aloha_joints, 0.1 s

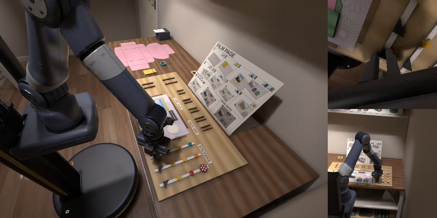R joints 40 44 97 0 39 95, 379 -270 36, 0 0 -100, 71 -71 0, 16. Torso joints 502. Base. Camera 307 -550 594, 25 65 -72, 94 -35 1
[0.702, 0.769, 1.696, -0.002, 0.680, 1.657, 0.15, 0.502, 0.000, 0.000, 0.000]

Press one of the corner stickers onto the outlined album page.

[0.702, 0.769, 1.695, -0.002, 0.680, 1.658, 0.11, 0.502, 0.000, 0.000, 0.000]
